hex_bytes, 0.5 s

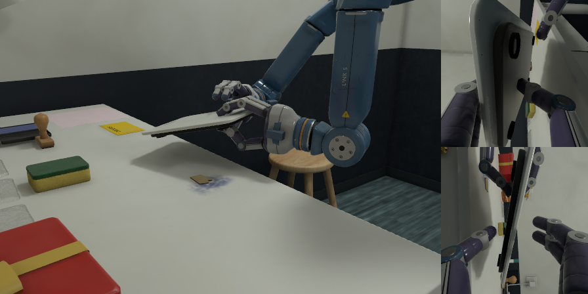R 1 188 848, -49 -2 -87, 1 -100 2, 51, tips 0 -35 145, 12 33 146, -12 33 146. L 10 185 757, -87 -7 49, -6 100 2, 7, tips 0 10 143, 12 -14 147, -12 -14 147. Camera 269, 0 30 95, 100 1 0

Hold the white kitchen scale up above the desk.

800800800800800800973800800800800800800800800800AD18007FB81E823802FFF800800800800800800800800800
